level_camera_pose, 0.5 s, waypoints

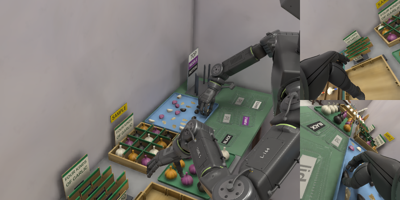R 247 1010 1550, -4 100 -4, -70 -5 -71, 23, tips 13 22 104, 20 56 105, 5 58 105, -8 34 55, -18 33 49. L 30 835 935, 0 100 0, 98 0 -22, 81, tips 13 10 103, 18 -89 104, 3 -90 105, -11 -90 102, -24 -88 86. Base. Camera 1033, -1 52 86, 100 3 0
R562752638496600496430495429023t500500500i500500500m500500500r500500500l500500500 L507709484500600500598500478081t500500500i500500500m500500500r500500500l500500500 B500500500

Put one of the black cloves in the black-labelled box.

R562754638496600497430495429018i500499500m500492500r500500502
